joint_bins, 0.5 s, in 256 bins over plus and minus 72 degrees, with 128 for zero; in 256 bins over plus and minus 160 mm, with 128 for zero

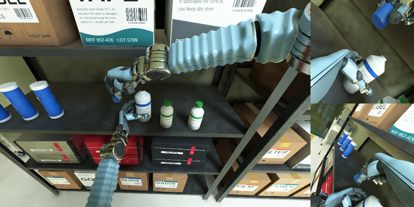R joints 114 37 -97 98 -110 20 -130, 519 203 226, 8 13 -99, 50 85 15, 4, tips 17 68 127, 16 110 128, 7 68 80, -10 64 58, -22 62 51. L joints 7 -1 3 104 24 -19 66, 610 136 88, 58 -81 0, -81 -58 0, 106, tips 16 -29 128, 25 -151 129, 6 -153 128, -11 -153 122, -28 -154 104. Torso joints 436. Camera 122 9 493, 80 8 -60, 10 -99 0

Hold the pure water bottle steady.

128 128 128 128 128 128 128 0 128 128 128 128 128 128 128 128 128 128 128 128 128 128 128 136 127 126 119 114 131 140 255 128 133 127 128 124 127 128 126 128 128 128 128 128 128 128 128
